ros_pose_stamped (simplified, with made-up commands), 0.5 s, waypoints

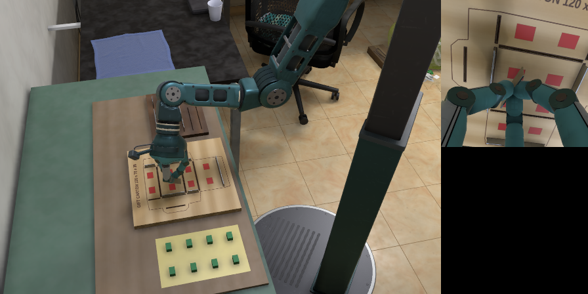R 363 319 75, 1 0 -100, 34 -94 0, 0, tips 0 -9 152, 6 3 151, -6 3 151. Base. Camera -134 980 1016, 33 -62 -71, -89 -46 0
pose: {position: {x: 0.3631, y: 0.3187, z: 0.0746}, orientation: {x: 0.985, y: 0.173, z: 0.004, w: 0.001}}
gripper: {position: 0.0000}
thumb: {thumb_x: 0.0000, thumb_y: -0.0094, thumb_z: 0.1518}
index: {index_x: 0.0057, index_y: 0.0033, index_z: 0.1513}
middle: {middle_x: -0.0056, middle_y: 0.0032, middle_z: 0.1507}
base: {forward: 0.0000, left: 0.0000, turn_left: 0.000}

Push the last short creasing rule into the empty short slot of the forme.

pose: {position: {x: 0.3246, y: 0.3701, z: 0.0684}, orientation: {x: 0.943, y: 0.333, z: 0.001, w: 0.000}}
gripper: {position: 0.0185}
thumb: {thumb_x: -0.0010, thumb_y: 0.0116, thumb_z: 0.1388}
index: {index_x: -0.0182, index_y: -0.0107, index_z: 0.1323}
middle: {middle_x: 0.0174, middle_y: -0.0118, middle_z: 0.1317}
